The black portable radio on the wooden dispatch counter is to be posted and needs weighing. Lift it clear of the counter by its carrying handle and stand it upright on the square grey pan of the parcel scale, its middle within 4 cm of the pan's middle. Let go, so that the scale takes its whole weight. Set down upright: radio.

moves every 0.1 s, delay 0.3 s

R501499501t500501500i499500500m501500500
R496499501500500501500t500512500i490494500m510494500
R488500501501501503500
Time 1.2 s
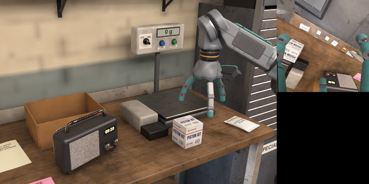C521 R555599478500600500414500449142t500418647i571541647m429541647e619581470

R477501502504501506500t500510499i491495499m509495499
R467502503506502510500t500507499i491495499m509495499
R456502503508502514500t500506500i490495500m510495500
R448501503509502517500t500505500i490494500m510494500
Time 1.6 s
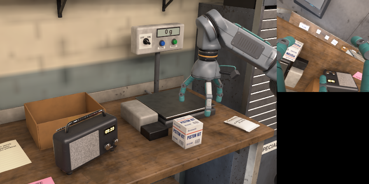C521 R552599479497600502414498449123t500430647i560535647m440535647e617581470

R443502503510503518500t500506500i489494500m511494500
R441502503510503518500t500507500i490494500m510494500
R440502503510503518500t500508500i491494500m509494500
R440502504510502518500t500509500i496497500m504497500
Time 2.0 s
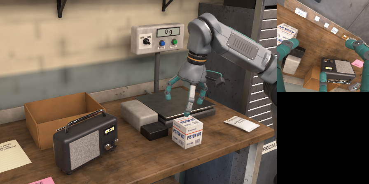C521 R534600480480597513414489451100t500438646i548528647m452528647e612583468

R440502504510502518500t500509500i496498500m504498500
R440502504510502518500t500509500i498499500m502499500
R440503504510503518500t500501500i494497499m506497499
R440505506510503518500t500508499i486492497m514492497
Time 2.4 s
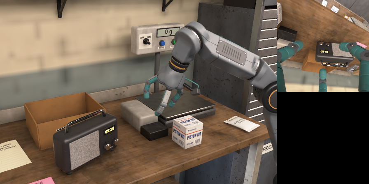C521 R512601481462589525415477452081t500449646i541523647m459523647e604586466

R441507508510502518500t500504500i495497500m505497500
R442510511510502518500t500502500i505503501m495503501
R447513514510502518500
R452516515510503518500
